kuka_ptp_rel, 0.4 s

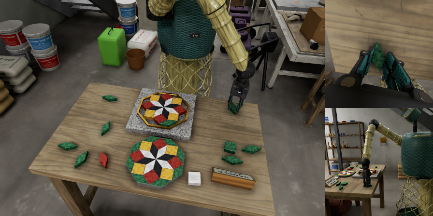R joints 127 -10 39 104 134 36 98, 607 168 35, -1 0 -100, -42 -91 1, 34. Torso joints 635. Base. Camera 1458 -282 852, -72 5 -69, 6 100 1

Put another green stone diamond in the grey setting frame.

PTP_REL {A1 1.82, A2 2.35, A3 0.52, A4 1.33, A5 0.55, A6 1.36, A7 -0.25}
GRIP(24.1)
